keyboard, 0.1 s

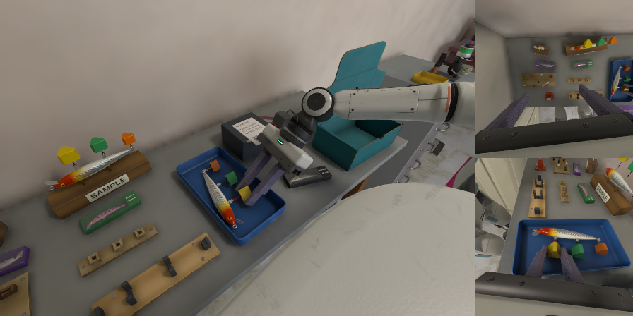R 21 434 340, -58 76 -30, -46 0 89, 35. L -400 133 150, 0 100 0, 72 0 69, 128. Base. Camera 1297, 0 68 73, 100 0 0

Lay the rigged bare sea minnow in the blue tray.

R> z12
